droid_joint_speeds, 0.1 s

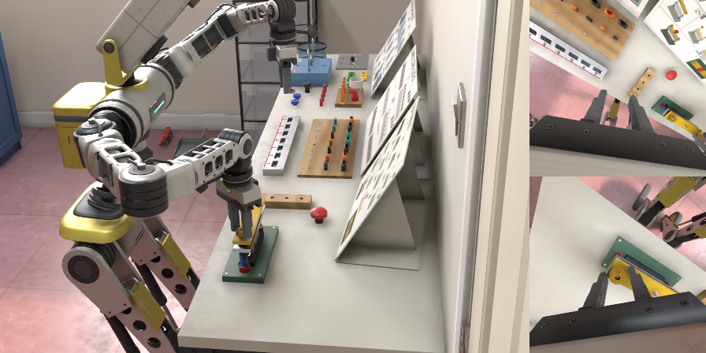R joints 97 56 -99 128 -89 85 -154, 341 -188 126, 0 0 -100, -72 69 0, 37. L joints 120 65 -94 112 -70 107 -111, 369 291 290, 0 0 -100, 35 -94 0, 39. Torso joints 386. Base. Camera 709 -1606 986, -19 87 -45, 98 19 -5

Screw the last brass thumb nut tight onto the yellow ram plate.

[0.00, -0.01, 0.00, 0.00, 0.01, 0.01, 0.32, 1.00, 0.00, 0.00, 0.00, 0.00, 0.00, 0.00, 0.00, 0.64, -0.001, 0.000, 0.000, 0.00]
